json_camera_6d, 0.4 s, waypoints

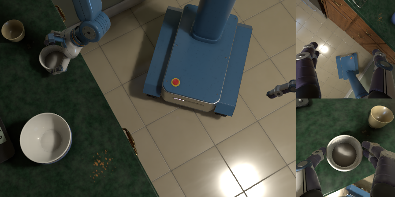R -315 -141 1107, -70 27 66, -19 -96 20, 86, tips 0 -56 146, 12 47 146, -12 49 146. L 345 23 751, -32 51 80, -88 -47 -5, 126, tips 0 75 145, 12 -74 147, -12 -74 147. Camera 1068, 0 -29 -96
{"right": {"position": [-0.315, -0.141, 1.107], "rotation": [-0.688, -0.017, -0.725, -0.187, -0.962, 0.200], "gripper": 0.086, "thumb": [0.000, -0.056, 0.146], "index": [0.012, 0.047, 0.146], "middle": [-0.012, 0.049, 0.146]}, "left": {"position": [0.345, 0.023, 0.751], "rotation": [-0.344, 0.720, -0.603, -0.883, -0.466, -0.052], "gripper": 0.126, "thumb": [0.000, 0.075, 0.145], "index": [0.012, -0.074, 0.147], "middle": [-0.012, -0.074, 0.147]}}

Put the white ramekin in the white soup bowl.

{"right": {"position": [-0.315, -0.141, 1.107], "rotation": [-0.687, -0.016, -0.726, -0.188, -0.962, 0.199], "gripper": 0.062, "thumb": [0.000, -0.038, 0.146], "index": [0.012, 0.033, 0.146], "middle": [-0.012, 0.032, 0.146]}, "left": {"position": [0.345, 0.024, 0.751], "rotation": [-0.344, 0.721, -0.601, -0.883, -0.466, -0.053], "gripper": 0.126, "thumb": [0.000, 0.075, 0.145], "index": [0.012, -0.074, 0.147], "middle": [-0.012, -0.074, 0.147]}}
